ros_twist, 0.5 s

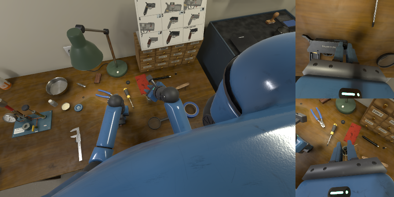R 435 -227 205, 69 8 -72, 37 -89 25, 19. L 418 -34 39, 0 0 -100, -40 -92 0, 15. Base. Head -29 63. Camera 85 -31 872, 40 -22 -89, -48 -88 0

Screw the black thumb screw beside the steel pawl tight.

right_twist: {linear: {x: 0.000, y: 0.000, z: 0.000}, angular: {x: 0.00, y: 0.00, z: 0.00}}
right_gripper: {position: 0.019}
left_twist: {linear: {x: -0.001, y: 0.000, z: -0.001}, angular: {x: 0.00, y: 0.00, z: 0.44}}
left_gripper: {position: 0.025}
cmd_vel: {linear: {x: 0.000, y: 0.000}, angular: {z: 0.000}}
head: {pan: 0.00, tilt: 0.00}
